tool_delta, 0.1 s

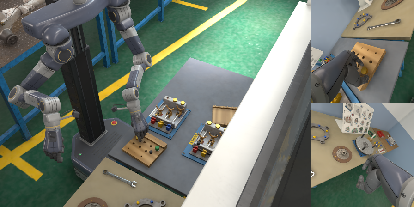R -425 1137 806, 0 100 0, 9 0 -100, 10, tips 18 29 106, 18 65 108, 6 43 74, -10 40 66, -21 39 59. L -112 1323 1061, 0 100 0, -39 0 92, 22, tips 16 -21 124, 16 -72 125, 6 -44 74, -10 -40 66, -22 -39 60. Base. Camera 1358, -1 71 70, 100 2 0

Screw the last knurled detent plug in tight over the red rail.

R500500500500500500501t500500500i500500500m500500500r500500500l501500500 L500500500500500500494t499496500i499504500m500500500r500500500l500500500 B500500500
